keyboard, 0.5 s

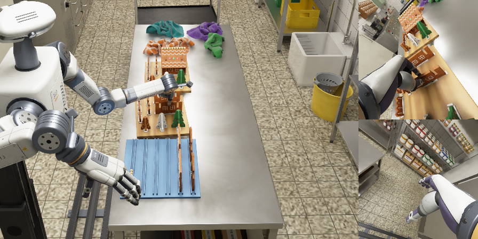R -154 759 746, 0 100 0, 100 0 1, 96, tips 15 -12 123, 21 106 124, 4 106 125, -13 107 122, -28 104 102. L -43 1255 1867, -2 100 8, 15 8 -99, 0, tips 16 -37 124, 17 -55 126, 7 -45 63, -11 -43 56, -22 -42 51. Base. Camera 2189, 0 59 81, 100 -1 0

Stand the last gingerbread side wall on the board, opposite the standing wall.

L> a1 f2 w1
